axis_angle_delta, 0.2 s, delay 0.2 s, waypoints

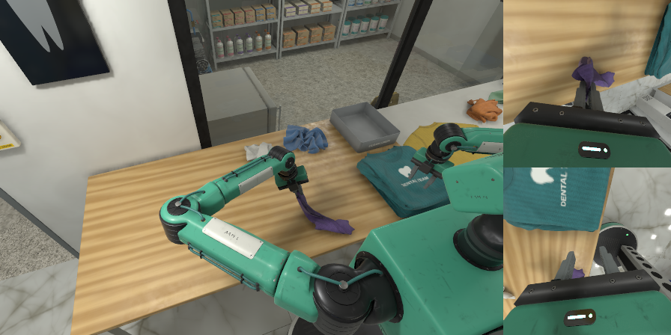R 380 -319 221, -1 0 -100, -94 -35 0, 48. L 504 103 173, -10 -37 -92, -24 -89 38, 7. Base. Camera -24 441 990, 64 -19 -74, -30 -95 -2

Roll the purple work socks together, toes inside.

right position: 0.0 0.0 -0.1; rotation: 0.45 0.01 0.89 0.2
left position: 1.2 3.0 -3.0; rotation: -0.58 0.16 0.80 3.3; gripper: 0.7
base: -0.1 0.0 0.0
